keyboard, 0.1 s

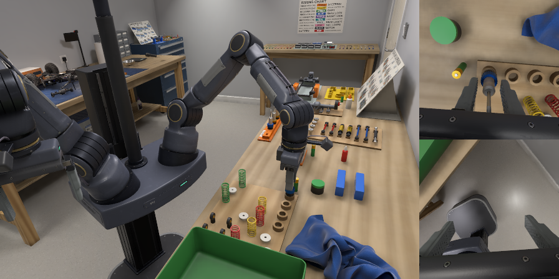R -345 335 426, 1 100 0, -92 1 -40, 110. L 214 520 698, 0 100 0, -45 0 -89, 35. Base. Camera 589, -3 45 89, 100 7 0

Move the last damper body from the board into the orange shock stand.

L> x35
